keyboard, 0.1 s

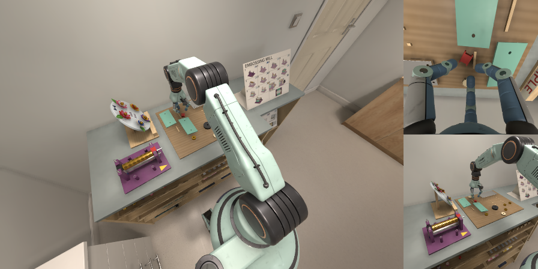R -140 621 629, 0 100 1, -100 0 -6, 32, tips 0 -37 147, 15 9 147, -15 9 146. Base. Camera 691, 0 82 57, 100 0 0

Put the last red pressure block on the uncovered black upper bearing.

> x4 index -2 -1 0 middle 2 -1 0
